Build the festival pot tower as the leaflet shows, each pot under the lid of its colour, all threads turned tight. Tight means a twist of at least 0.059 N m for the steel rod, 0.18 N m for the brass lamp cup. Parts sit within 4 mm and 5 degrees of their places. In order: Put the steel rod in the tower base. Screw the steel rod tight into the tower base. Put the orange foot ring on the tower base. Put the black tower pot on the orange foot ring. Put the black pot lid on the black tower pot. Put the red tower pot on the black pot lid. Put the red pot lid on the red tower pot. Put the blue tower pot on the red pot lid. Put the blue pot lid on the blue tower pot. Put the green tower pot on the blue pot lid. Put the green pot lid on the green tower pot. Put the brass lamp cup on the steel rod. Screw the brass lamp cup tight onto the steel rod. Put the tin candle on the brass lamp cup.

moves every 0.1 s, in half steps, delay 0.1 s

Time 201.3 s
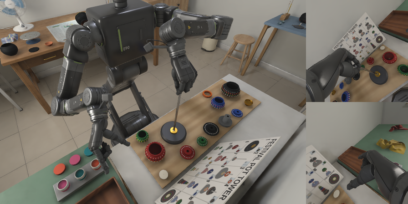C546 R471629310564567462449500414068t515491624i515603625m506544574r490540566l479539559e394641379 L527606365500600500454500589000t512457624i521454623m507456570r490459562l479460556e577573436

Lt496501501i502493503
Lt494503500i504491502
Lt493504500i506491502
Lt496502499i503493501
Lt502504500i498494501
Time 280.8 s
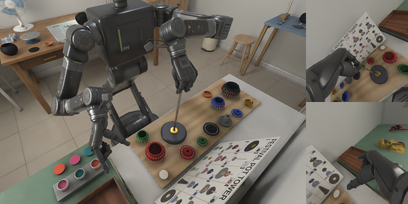C546 R471629310564567462449500414068t515491624i515603625m506544574r490540566l479539559e394642379 L527606365500600500454500589000t511457623i521454623m507455569r490459562l478459556e577572436

Lt497504500i502492502
Lt503505500i497493501
Lt509506500i492494500
Lt510504500i491496500
Lt507500500i494501500
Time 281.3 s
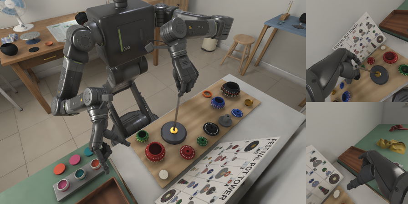C546 R471629309564567462449500414068t515491624i515603625m506544574r490540566l479539559e394641379 L528606365500600500454500589002t509465624i522441626m507455569r490459562l478459556e577573436

Lt504492498i498509498
Lt502485496i502516496
Lt501484496i502517495
Lt498486496i503516495
hold
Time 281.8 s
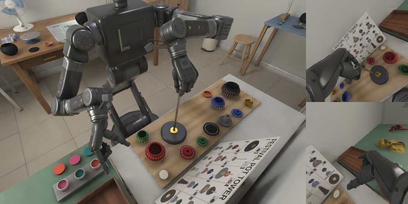C546 R471629309564567462449500414068t515491624i515603625m506544574r490540566l479539559e394641379 L528606365500600500454500589000t516463623i516444626m507455569r490459562l478459556e577572436

Lt498485495i503516494
Lt500485495
Lt501484495i502516494
Lt502484495
hold
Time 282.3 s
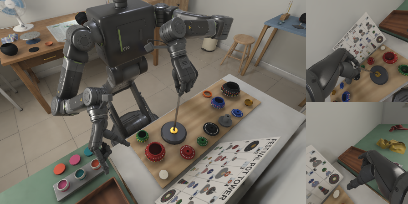C546 R471629309564567462449500414068t515491624i515603625m506544574r490540566l479539559e394641379 L527606365500600500454500589000t512462624i519445626m507455569r490459562l478459556e577572436

Lt503484496
hold
Lt496499500i504500500
Lt494502500i506497500
Lt496503499i505496500
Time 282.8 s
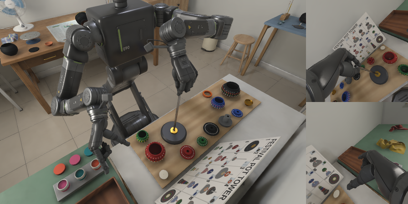C546 R471629310564567462449500414068t515491624i515603625m506544574r490540566l479539559e394641379 L527606365500600500454500589000t509460624i521447625m507455569r490459562l478459556e577572436

Lt500504499i499494500
Lt507506500i494494500
Lt510505500i490495500
Lt509502500i493499500
Lt505495499i497506499
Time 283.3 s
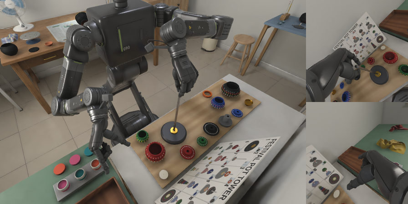C546 R471629309564567462449500414068t515491624i515603625m506544574r490540566l479539559e394641379 L528606365500600500454500589004t511466624i520440625m507455569r490459562l478459556e577573436

Lt502487497i501513497
Lt501483496i502517496
Lt498486496i502516495
hold
Lt498486495i503516494
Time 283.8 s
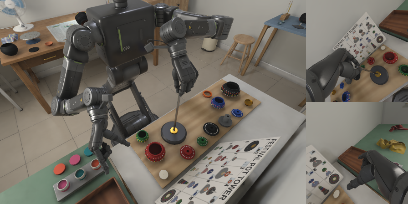C546 R471629309564567462449500414068t515491624i515603625m506544574r490540566l479539559e394641379 L528606365500600500454500589000t516462624i516444626m507455569r490459562l478459556e577572436

Lt499485495
hold
Lt501484495i503516494
hold
Lt502484496
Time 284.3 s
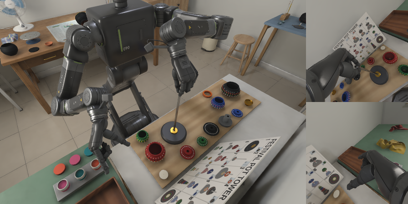C546 R471629309564567462449500414068t515491624i515603625m506544574r490540566l479539559e394641379 L527606365500600500454500589000t513462624i518444626m507455569r490459562l478459556e577572436

hold
Lt495502501i503493503
Lt493504500i505491503
Li506490503
Lt498504499i502492501
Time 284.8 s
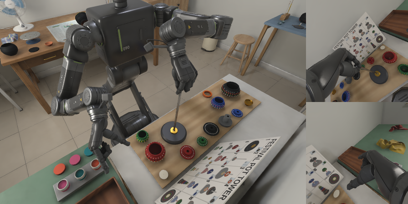C546 R471629310564567462449500414068t515491624i515603625m506544574r490540566l479539559e394642379 L527606365500600501454500589000t507461624i524449625m507455569r490459562l478459556e577573436

Lt504506500i496493500
Lt509506500i491494500
Lt510504500i491496500
Lt507498499i495502499
Lt503490498i499511498
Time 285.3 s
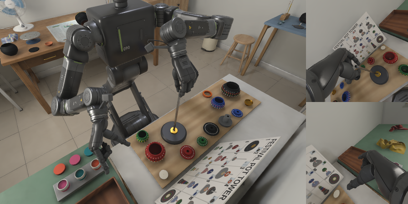C546 R471629309564567462449500414068t515491624i515603625m506544574r490540566l479539559e394641379 L528606365500600500454500589005t515467624i517439626m507455569r490459562l478459556e577573436

Lt501484496i502517496
Lt498485496i503517495
hold
hold
Lt500485495
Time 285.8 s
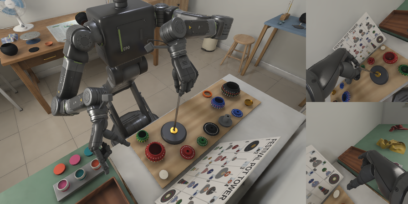C546 R471629309564567462449500414068t515491624i515603625m506544574r490540566l479539559e394641379 L528606365500600500454500589000t514462623i517444626m507455569r490459562l478459556e577572436

Li503516494
Lt501484495
hold
Lt503485496
hold
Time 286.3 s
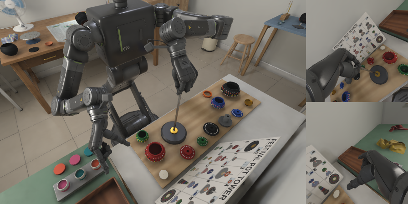C546 R471629310564567462449500414068t515491624i515603625m506544574r490540566l479539559e394641379 L527606365500600501454500589000t512457622i521456622m507455569r490459562l478459556e577573436

Lt496502501i502492504
Lt494504501i504490504
Lt494505501i506490503
Lt497504500i504492501
Lt502505500i498493500
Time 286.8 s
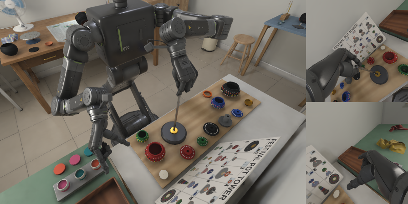C546 R471629309564567462449500414068t515491624i515603625m506544574r490540566l479539559e394641379 L528606365500600501454500589000t505461624i525446626m507455569r490459562l478459556e577573436

Lt508506500i493494500
Lt510505500i490495500
Lt508501499i493500500
Lt505493498i498507499
Lt502486497i501515497
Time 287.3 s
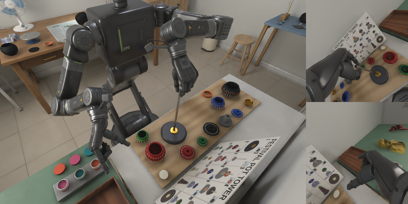C546 R471629309564567462449500414068t515491624i515603625m506544574r490540566l479539559e394641379 L528606365500600500454500589004t515467623i516440625m507455569r490459562l478459556e577573436

Lt501483496i502517495
Lt498486496i503516495
Li503516494
Lt498486495
hold
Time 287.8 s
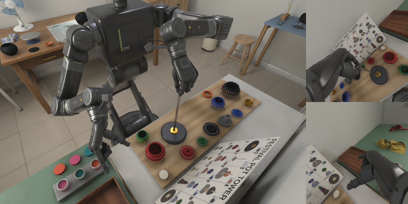C546 R471629309564567462449500414068t515491624i515603625m506544574r490540566l479539559e394641379 L527606365500600500454500589000t514462624i517444626m507455569r490459562l478459556e577572436

Lt501485495i503516494
Lt502484495
Lt502484496
hold
hold
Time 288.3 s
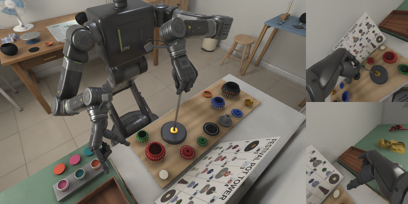C546 R471629310564567462449500414068t515491624i515603625m506544574r490540566l479539559e394641379 L527606365500600501454500589000t512457623i520455622m507455569r490459562l478459556e577573436

Lt495503500i503491503
Lt493505500i506490503
Lt494505500i505489503
Lt499505500i501491502
Lt506506501i495493501
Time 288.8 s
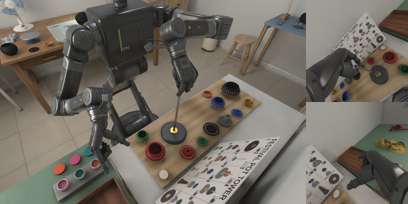C546 R471629309564567462449500414068t515491624i515603625m506544574r490540566l479539559e394641379 L528606365500600501454500589000t505461623i525445625m507455569r490459562l478459556e577573436

Lt510506500i491495500
Lt509503500i492498500
Lt506497499i496504499
Lt503489497i500512497
Lt501483496i502516496
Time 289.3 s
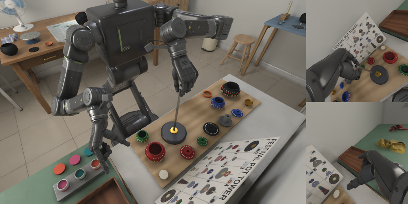C546 R471629309564567462449500414068t515491624i515603625m506544574r490540566l479539559e394641379 L528606365500600500454500589002t516465623i516441625m507455569r490459562l478459556e577573436

Lt498485496i503516495
hold
Li503516494
Lt500486495
Lt501485495
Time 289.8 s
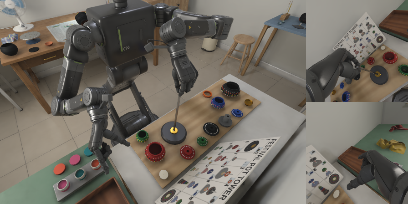C546 R471629309564567462449500414068t515491624i515603625m506544574r490540566l479539559e394641379 L527606365500600500454500589000t513462623i518444626m507455569r490459562l478459556e577572436

Li502516494
Lt502484496
Li502515495
Lt503484496i501515495
Lt496498500i503502500
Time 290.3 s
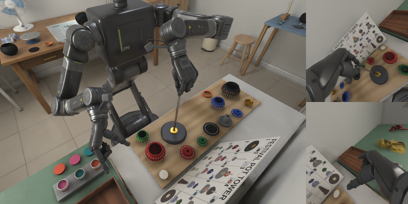C546 R471629310564567462449500414068t515491624i515603625m506544574r490540566l479539559e394641379 L527606365500600500454500589000t511460624i522447626m507455569r490459562l478459556e577572436

Lt494501500i504498500
Lt494503500i504493501
Lt497503499i502493500
Lt503505499i497494500
Lt508506500i492494500
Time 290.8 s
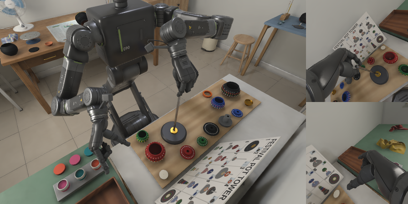C546 R471629309564567462449500414068t515491624i515603625m506544574r490540566l479539559e394642379 L528606365500600501454500589000t505462624i525444625m507455569r490459562l478459556e577573436

Lt510505500i491496500
Lt508500500i494501500
Lt504492498i498509498
Lt502485496i502515496
Lt501484495i502517495
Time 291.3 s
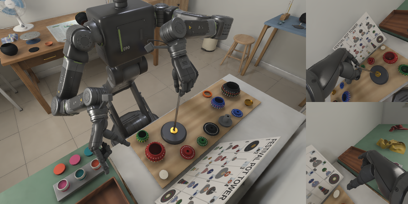C546 R471629309564567462449500414068t515491624i515603625m506544574r490540566l479539559e394641379 L528606365500600500454500589000t516464623i516442625m507455569r490459562l478459556e577573436

Lt498486496i503516495
hold
Lt498486495
Lt500485495
Lt501484495i502516494
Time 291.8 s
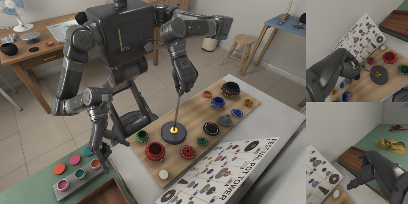C546 R471629309564567462449500414068t515491624i515603625m506544574r490540566l479539559e394641379 L527606365500600500454500589000t513462623i518444626m507455569r490459562l478459556e577572436

hold
Lt502484496
Li501515495
hold
Lt494499500i504501500
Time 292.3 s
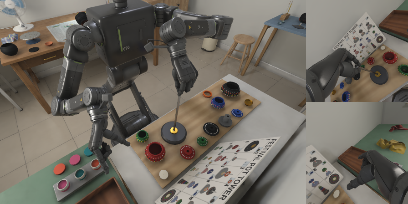C546 R471629310564567462449500414068t515491624i515603625m506544574r490540566l479539559e394641379 L527606365500600500454500589000t511461624i521447626m507455569r490459562l478459556e577572436

Lt493502500i505497500
Lt495504500i504492501
Lt501505499i500492500
Lt507506499i494493500
Lt510505500i491495501
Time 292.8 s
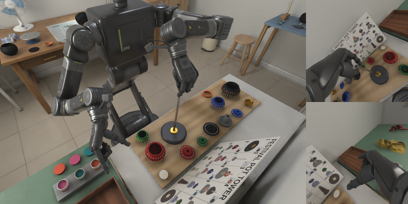C546 R471629309564567462449500414068t515491624i515603625m506544574r490540566l479539559e394642379 L528606365500600501454500589000t506463624i524443625m507455569r490459562l478459556e577573436

Lt508502500i492498500
Lt505495499i496506499
Lt503487497i501513497
Lt502483496i503517496
Lt498486496i503516495
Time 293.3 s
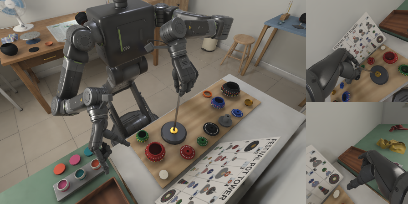C546 R471629309564567462449500414068t515491624i515603625m506544574r490540566l479539559e394641379 L528606365500600500454500589000t516463623i516443626m507455569r490459562l478459556e577573436

Li502516494
Lt498486495
Lt500485495i502516494
hold
Lt501484495i503515494
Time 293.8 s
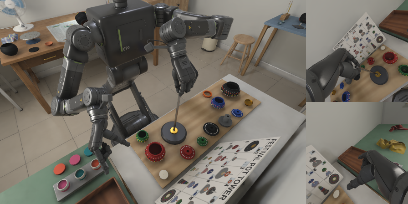C546 R471629309564567462449500414068t515491624i515603625m506544574r490540566l479539559e394641379 L527606365500600500454500589000t513462624i517444626m507455569r490459562l478459556e577572436

Lt502484495
Lt502484496i502516495
hold
Lt495498500i505503500
Lt492500499i506500499
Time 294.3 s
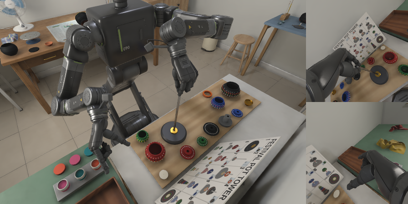C546 R471629310564567462449500414068t515491624i515603625m506544574r490540566l479539559e394641379 L527605365500600500454500589000t511461625i521446627m507455569r490459562l478459556e577572436

Lt493501499i505499499
Lt498503499i501496499
Lt505506500i496494500
Lt509506500i491494500
Lt510504500i491496500
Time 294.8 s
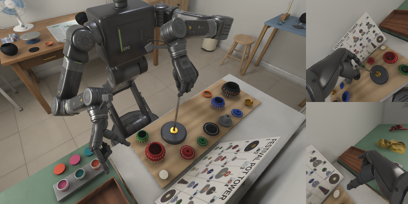C546 R471629309564567462449500414068t515491624i515603625m506544574r490540566l479539559e394641379 L528606365500600501454500589001t508465624i523442625m507455569r490459562l478459556e577573436

Lt507498499i495502499
Lt503490498i499511498
Lt501484496i502517496
Lt498485496i503517495
hold
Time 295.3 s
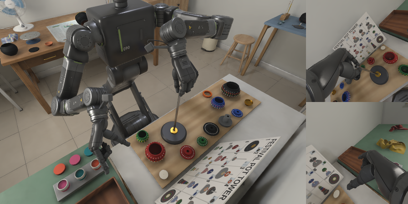C546 R471629309564567462449500414068t515491624i515603625m506544574r490540566l479539559e394641379 L528606365500600500454500589000t516463623i516443626m507455569r490459562l478459556e577572436

Lt498486495
Lt499486495i502515494
Lt500485495
Li503515494
Lt501484496i503515495
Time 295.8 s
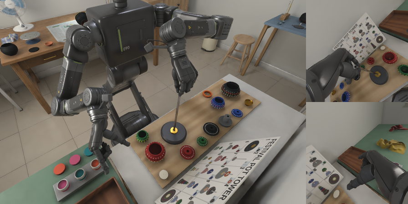C546 R471629309564567462449500414068t515491624i515603625m506544574r490540566l479539559e394641379 L527606365500600500454500589000t514462624i517444626m507455569r490459562l478459556e577572436

hold
Li500510497
Lt504492498i500503499
Lt500496499i501499500
Lt494502500i503493501
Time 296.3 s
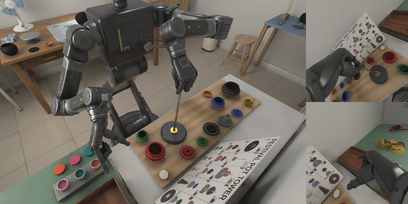C546 R471629310564567462449500414068t515491624i515603625m506544574r490540566l479539559e394642379 L527606365500600500454500589000t512458624i521453624m507455569r490459562l478459556e577572436

Lt492504500i505492502
Lt494504500i503491502
Lt501505500i498492501
Lt507506500i493494500
Lt509505500i492496500
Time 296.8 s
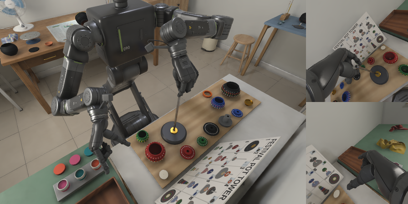C546 R471629309564567462449500414068t515491624i515603625m506544574r490540566l479539559e394641379 L528606365500600500454500589002t508465624i522441626m507455569r490459562l478459556e577573436

Lt499499500i501501500
Lt500499500i499500500m500501503r500500502l500500501
Lt502501500i497499500m499501505r500502504l500500502
Lt505501500i495499500
Lt504506500i497494500r500501503l501502503
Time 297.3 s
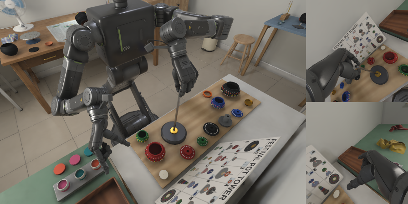C546 R471629309564567462449500414068t515491624i515603625m506544574r490540566l479539559e394641379 L528606365500600500454500589004t513466624i517440626m506457573r490460564l478459557e577573436

Lt501508500i498492500
Li499493500
Lt500504500
hold
hold
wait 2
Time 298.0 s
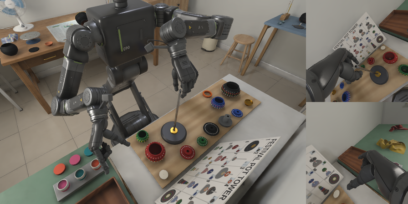C546 R471629309564567462449500414068t515491624i515603625m506544574r490540566l479539559e394641379 L528606365500600500454500589016t515475624i515432626m506456574r490460566l479461560e577572436

hold
hold
L502498504499500501500
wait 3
Lt500495500i500506500
hold
Li500506500
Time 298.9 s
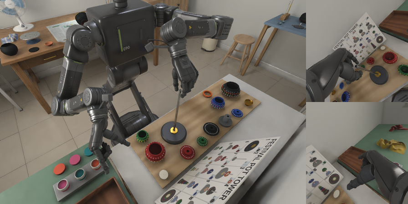C546 R471629309564567462449500414068t515491624i515603625m506544574r490540566l479539559e394641379 L528606365500600500454500589010t515471624i515436626m506456574r490460566l479461560e577573437

Lt500496500i500507500
Lt500497500i501506500
Lt500496500i501507499
Lt500496500i500502499
Lt500496500
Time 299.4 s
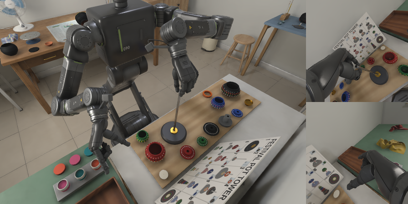C546 R471629309564567462449500414068t515491624i515603625m506544574r490540566l479539559e394641379 L528606365500600500454500589003t515467624i516442626m506456574r490460566l479461560e577573437

Lt500496500
Lt500496500
Lt500499500i500502500
Lt500496498i501507498m500500499r500499499l500500499
Lt501492497i502512496m500500497r500500497l500500497
Lt501490496i502513495l501500497
Lt501490497m500500497r500500497
Lt501489497i502512496m500500497r500500497l501499497
Lm500500497
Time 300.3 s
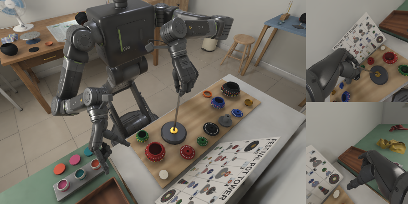C546 R471629309564567462449500414068t515491624i515603625m506544574r490540566l479539559e394641379 L528606365500600500454500589000t515463624i516443625m506456571r491460563l479461557e577573437

Lt501489496m500500497r500500497
Li502513495m500500497r499500497l500500498
Lm500500497l500500498
Lm500500497r500499497l500500498
hold
Lm500500497r500499498l500499499
hold
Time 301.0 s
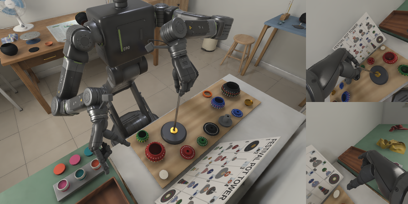C546 R471629309564567462449500414068t515491624i515603625m506544574r490540566l479539559e394641379 L528606365500600500454500589000t515462624i516443625m506456565r491459557l479460552e577573437

hold
Lm500499499r500499499l500499499
hold
hold
Lr499498499
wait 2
Lt501493498i501506498m500500501r500501501l500500501
Lt500504500i500496500m500500502r501502502l500501502
Lt500505500i500495500m500500503r501502503
Lr500501503l501501502
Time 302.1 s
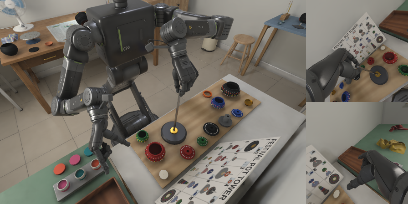C546 R471629309564567462449500414068t515491624i515603625m506544574r490540566l479539559e394641379 L528606365500600500454500589001t515464624i516441625m506455564r490459557l478459552e577573437

Li499498500m500500502l501500502
Lt501501500m500501502r500500502
Lt501499500i500501500
Lt501494499i501507499m500500502l500500501
Lt501487497i502514497r500500501
Lt501483495i503517495
